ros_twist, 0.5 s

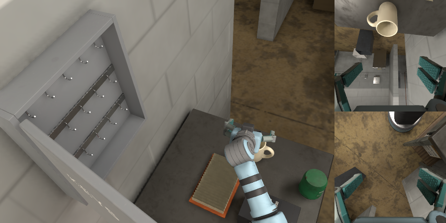R 553 -212 1126, 0 0 -100, 0 100 0, 120. L 516 338 1115, 62 -49 -61, 61 79 -2, 120. Camera 8 651 1951, 63 -7 -77, -27 -95 -14

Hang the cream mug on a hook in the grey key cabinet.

right_twist: {linear: {x: 0.000, y: 0.000, z: 0.000}, angular: {x: 0.00, y: 0.00, z: 0.00}}
right_gripper: {position: 0.120}
left_twist: {linear: {x: -0.018, y: 0.006, z: -0.010}, angular: {x: -0.01, y: -0.10, z: -0.02}}
left_gripper: {position: 0.120}
